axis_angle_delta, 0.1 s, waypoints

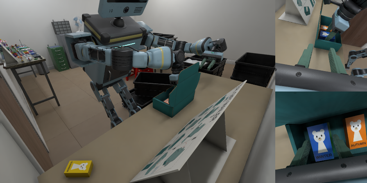R 555 76 58, 26 -1 -97, -2 -100 0, 56. L 597 261 171, -1 -89 -46, -100 2 0, 38. Base. Camera 886 -575 478, -64 59 -50, 70 71 -5

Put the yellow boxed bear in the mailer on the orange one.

right position: 0.0 -1.4 4.0; rotation: 0.40 -0.85 0.33 0.2
left position: -0.1 -0.1 0.1; rotation: 0.52 -0.79 -0.34 0.9
base: 0.0 0.0 0.0
